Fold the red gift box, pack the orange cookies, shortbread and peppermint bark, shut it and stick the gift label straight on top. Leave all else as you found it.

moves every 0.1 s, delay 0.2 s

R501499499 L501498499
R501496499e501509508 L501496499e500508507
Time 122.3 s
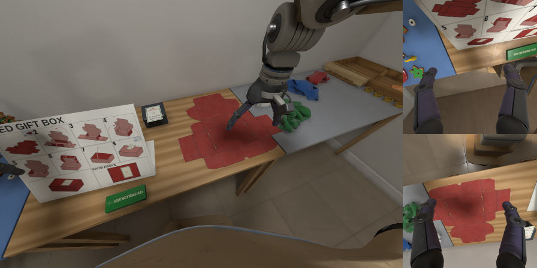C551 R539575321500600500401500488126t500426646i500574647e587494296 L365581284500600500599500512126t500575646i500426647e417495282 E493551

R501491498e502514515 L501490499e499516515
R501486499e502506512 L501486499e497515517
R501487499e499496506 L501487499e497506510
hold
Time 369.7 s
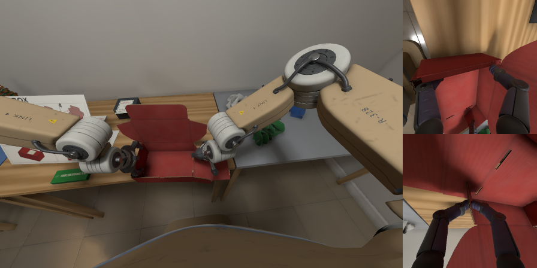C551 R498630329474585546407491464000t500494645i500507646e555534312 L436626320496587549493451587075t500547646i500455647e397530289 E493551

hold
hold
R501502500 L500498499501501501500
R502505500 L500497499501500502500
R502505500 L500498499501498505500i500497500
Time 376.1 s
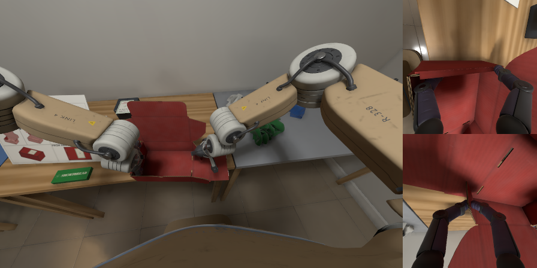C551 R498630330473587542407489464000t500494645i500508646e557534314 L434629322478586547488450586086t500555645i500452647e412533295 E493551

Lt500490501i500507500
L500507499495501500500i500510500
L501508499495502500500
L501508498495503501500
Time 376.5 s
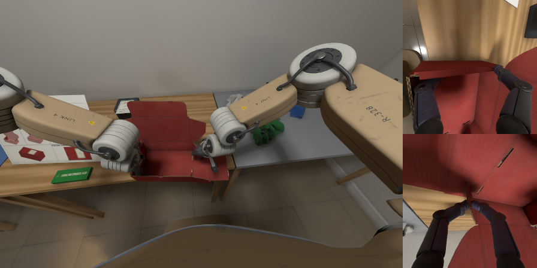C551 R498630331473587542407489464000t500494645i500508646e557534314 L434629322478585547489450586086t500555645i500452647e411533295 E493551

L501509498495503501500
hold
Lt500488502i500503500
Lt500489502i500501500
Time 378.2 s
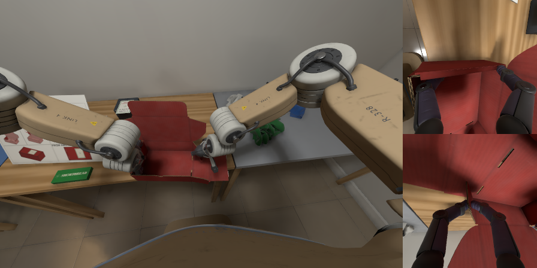C551 R498630330473587542407489464000t500494645i500507646e557534314 L434629322478585547494451587087t500560644i500456646e412533296 E493551

hold
L501508497495503501500
L501509497
L501510497494503501500
hold
L500510497
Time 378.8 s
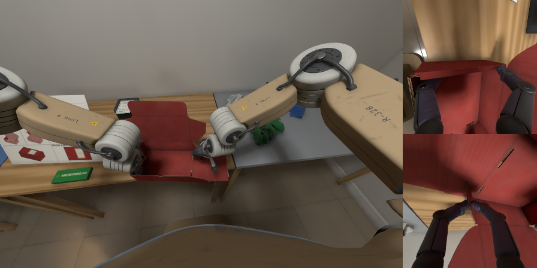C551 R498630330473587542407489464000t500494645i500507646e557534314 L434630322478585547495451587087t500560644i500456646e412533296 E493551

hold
L499507497495501500500
hold
hold
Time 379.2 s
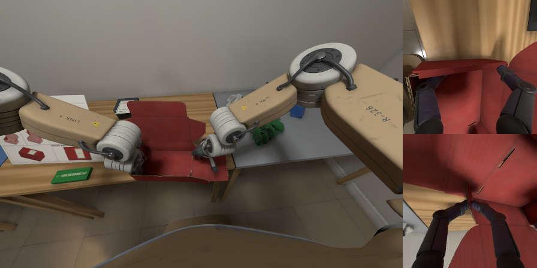C551 R497630330473587542407489464000t500494645i500508646e556534313 L434630322478586547497451587089t500561644i500455647e412534296 E493551

L499503497498500499500
L499499499500499499500t500489502i500495500
L500494499501498499500t500493502i500492500
L500490500502498498500t500497502i500491500
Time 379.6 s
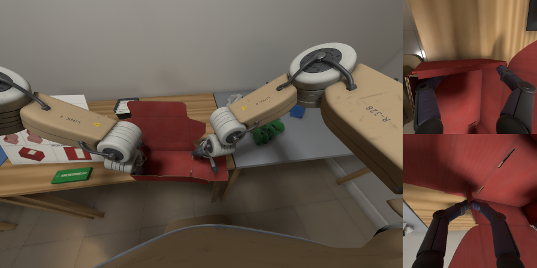C551 R497630330473587542407489464000t500494645i500508646e557534313 L435630322478585548497450587089t500560644i500454647e413534295 E493551

L501490500502498498500t500501501
L501491501503497498500
Lt500501500i500497500
Li500499500
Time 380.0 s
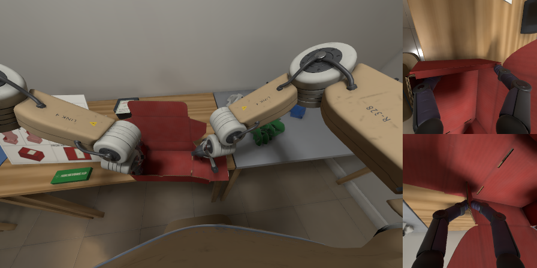C551 R498630330474587542407489464000t500494645i500507646e557534313 L435627322478584550494447585094t500556646i500446647e413532295 E493551

L501498499
hold
L501497499500497499500
L504490502498482492500e504484499
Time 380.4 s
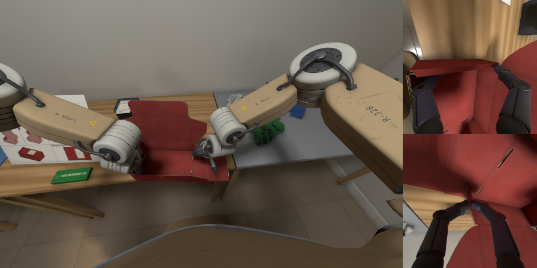C551 R498630330474587542407489465000t500494645i500507646e557534313 L435626323478583551492447584096t500557646i500444647e414532295 E493551

L507482506497465483500e502475497
L508487505496457479500e497486497
L508498501495455479500e490502498
L506505499495455479500e485510498
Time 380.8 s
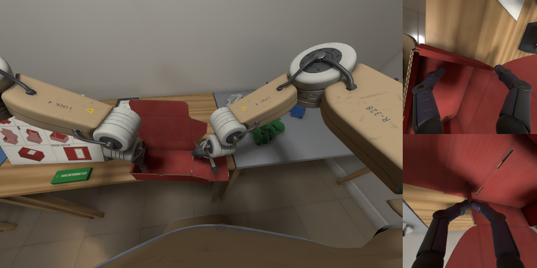C551 R498630330474587542407489465000t500494645i500507646e557534313 L436622324476588541458452577096t500557646i500444647e415526295 E493551

L506506498495455478500e483512497
L506509498496456479500
Rt500521488i500471483 L506513498496459480500
L505522498497471486500
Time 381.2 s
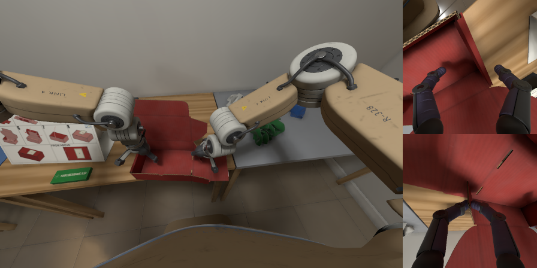C551 R498630330474587542407489465000t500494645i500507646e557534313 L439624324484596521409478536096t500557646i500444647e410528293 E493551

L504528499499485493500
L504523499
L504515499500499499500
L504509499
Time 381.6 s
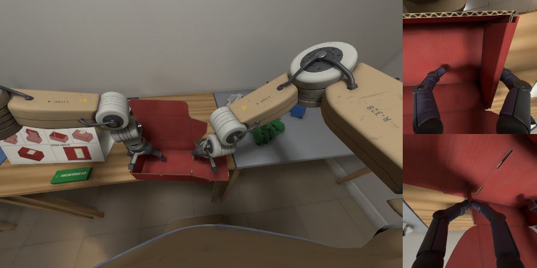C551 R498630330474587542407489465000t500494645i500508646e557534313 L441634323494599514400494501096t500557646i500444647e405536293 E493551

L503508498
R503500501500498500500 L505504497501499500500
R506500503500496500500 L507501495501497500500
R508500504500495500500 L509501493500495501500t500499500
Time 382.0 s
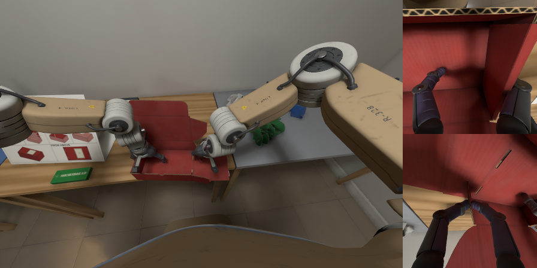C551 R498630330474587542407489464000t500494645i500508646e557534313 L443638323495599514400495501096t500557646i500445647e406540293 E493551

R509499505500494500500e513496502 L511501492500494501500i500499500
R509499505500494500500 L512501491500493501500
R508499505500494500500 L512501491500493501500
R507499505500494500500 L510501491500494501500t500499500
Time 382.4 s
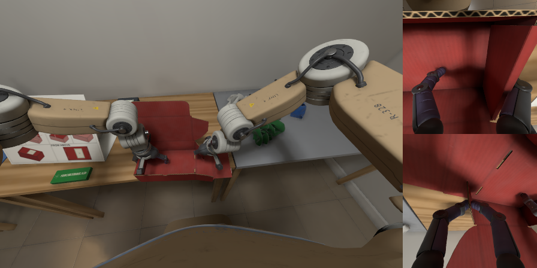C551 R501630332471587540410489457000t500494645i500508646e561533313 L446638321494599514400495494097t500557646i500444646e408541294 E493551

R506500504500495500500e515505501 L508502493500495500500
R504500502e511507501 L505504495
R502500500500499500500e505504501 L503505497t500499500i500501500
L501505497
